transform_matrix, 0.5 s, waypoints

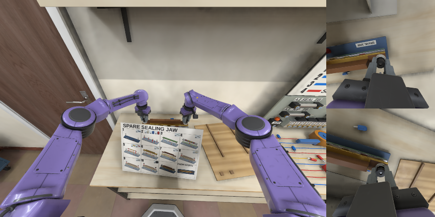R 648 -136 104, 0 0 -100, 49 -87 0, 24. L 644 164 104, 0 0 -100, 34 94 0, 24. Base. Camera 133 4 706, 72 3 -69, 5 -100 0
right matrix: 0.873 0.487 0.001 0.648 0.487 -0.873 -0.001 -0.136 0.000 0.002 -1.000 0.104; gripper: 0.024
left matrix: -0.940 0.341 -0.003 0.644 0.341 0.940 0.002 0.164 0.004 0.001 -1.000 0.104; gripper: 0.024
base: 0.000 0.000 0.000

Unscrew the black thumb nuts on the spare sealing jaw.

right matrix: -0.055 0.998 0.000 0.648 0.998 0.055 0.001 -0.137 0.000 0.000 -1.000 0.105; gripper: 0.014
left matrix: -0.713 -0.701 -0.003 0.644 -0.701 0.713 -0.002 0.164 0.004 0.001 -1.000 0.105; gripper: 0.014
